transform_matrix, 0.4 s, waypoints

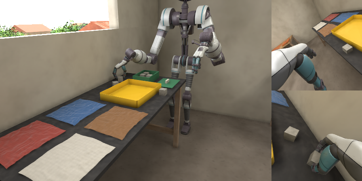R 695 -402 50, 0 1 -100, 62 -78 0, 48, tips 22 24 153, 30 92 154, 6 93 154. L 723 350 214, 0 0 -100, -100 0 0, 119, tips 21 13 152, 30 -130 154, 6 -130 154. Base. Camera 2142 700 565, -79 -50 -35, -53 85 -3
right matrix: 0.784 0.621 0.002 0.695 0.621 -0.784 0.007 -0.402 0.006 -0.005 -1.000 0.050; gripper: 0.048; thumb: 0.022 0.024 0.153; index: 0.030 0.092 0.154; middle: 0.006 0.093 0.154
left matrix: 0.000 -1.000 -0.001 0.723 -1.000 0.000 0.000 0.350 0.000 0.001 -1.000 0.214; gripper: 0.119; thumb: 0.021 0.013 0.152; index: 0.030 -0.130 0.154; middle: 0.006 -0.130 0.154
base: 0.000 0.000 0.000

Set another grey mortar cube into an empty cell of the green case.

right matrix: 0.784 0.621 0.002 0.696 0.621 -0.784 0.008 -0.402 0.007 -0.005 -1.000 0.055; gripper: 0.031; thumb: 0.023 0.040 0.151; index: 0.030 0.080 0.152; middle: 0.006 0.085 0.153
